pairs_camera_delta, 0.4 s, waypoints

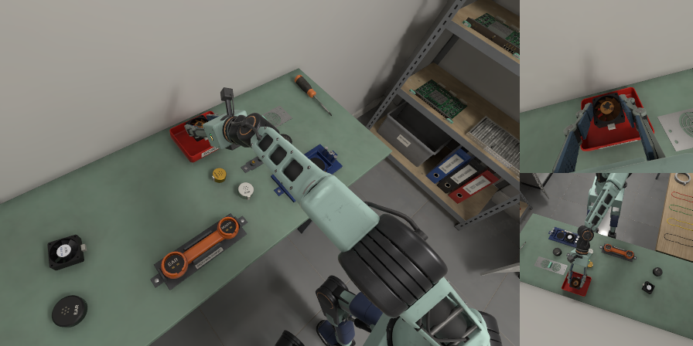R -166 -138 818, -58 -21 79, 76 -48 44, 59. Base. Camera 722, 15 -52 -84

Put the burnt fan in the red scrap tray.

position x=-2 y=+5 z=+8 rotation rx=-0.1 ry=+0.4 rz=-0.2 grip=-10 | base forward=+0 left=+1 turn_left=+0.0
